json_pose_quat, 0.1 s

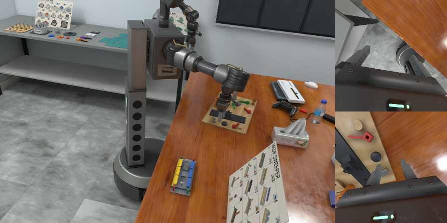R 351 -371 81, 0 -1 -100, -67 -74 0, 52. L 401 477 192, 0 0 -100, 0 -100 0, 110. Base. Camera -354 -1650 975, 23 82 -53, 97 -23 7
{"right": {"position": [0.351, -0.371, 0.081], "rotation": [0.003, 0.932, -0.362, 0.002], "gripper": 0.052}, "left": {"position": [0.401, 0.477, 0.192], "rotation": [0.000, -1.000, 0.000, 0.000], "gripper": 0.110}, "base": [0.000, 0.000, 0.000]}

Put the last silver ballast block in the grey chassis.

{"right": {"position": [0.347, -0.343, 0.078], "rotation": [0.000, 0.958, -0.286, -0.001]}}
